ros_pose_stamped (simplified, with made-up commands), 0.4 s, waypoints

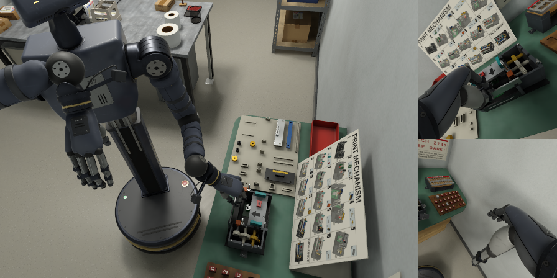R 435 73 476, 0 0 -100, 100 0 0, 96, tips 15 -12 123, 21 106 124, 4 106 125, -13 107 122, -28 104 102. L 430 385 80, 6 9 -99, -40 -91 -11, 0, tips 15 -41 125, 24 -53 126, 6 -54 125, -10 -43 56, -22 -41 51. Base. Camera 861 269 1020, -61 7 -79, 22 97 -8
right_pose: {position: {x: 0.4346, y: 0.0729, z: 0.4763}, orientation: {x: -0.707, y: -0.707, z: 0.000, w: 0.000}}
right_gripper: {position: 0.0960}
right_thumb: {thumb_x: 0.0149, thumb_y: -0.0121, thumb_z: 0.1231}
right_index: {index_x: 0.0211, index_y: 0.1057, index_z: 0.1242}
right_middle: {middle_x: 0.0039, middle_y: 0.1063, middle_z: 0.1253}
right_ring: {ring_x: -0.0125, ring_y: 0.1067, ring_z: 0.1216}
right_little: {little_x: -0.0282, little_y: 0.1044, little_z: 0.1022}
left_pose: {position: {x: 0.4303, y: 0.3851, z: 0.0801}, orientation: {x: -0.977, y: 0.207, z: -0.018, w: 0.051}}
left_gripper: {position: 0.0000}
left_thumb: {thumb_x: 0.0146, thumb_y: -0.0408, thumb_z: 0.1246}
left_index: {index_x: 0.0236, index_y: -0.0526, index_z: 0.1260}
left_middle: {middle_x: 0.0059, middle_y: -0.0541, middle_z: 0.1254}
left_ring: {ring_x: -0.0100, ring_y: -0.0434, ring_z: 0.0557}
left_little: {little_x: -0.0218, little_y: -0.0414, little_z: 0.0510}
base: {forward: 0.0000, left: 0.0000, turn_left: 0.000}

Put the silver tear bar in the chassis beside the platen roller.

right_pose: {position: {x: 0.4345, y: 0.0733, z: 0.4762}, orientation: {x: -0.707, y: -0.707, z: 0.000, w: 0.000}}
right_thumb: {thumb_x: 0.0149, thumb_y: -0.0120, thumb_z: 0.1231}
left_pose: {position: {x: 0.4305, y: 0.3856, z: 0.0695}, orientation: {x: -0.977, y: 0.207, z: -0.018, w: 0.052}}
left_thumb: {thumb_x: 0.0186, thumb_y: -0.0616, thumb_z: 0.1164}
left_index: {index_x: 0.0207, index_y: -0.0407, index_z: 0.1210}
left_middle: {middle_x: 0.0053, middle_y: -0.0447, middle_z: 0.1207}
left_ring: {ring_x: -0.0103, ring_y: -0.0428, ring_z: 0.0558}
left_little: {little_x: -0.0212, little_y: -0.0409, little_z: 0.0515}
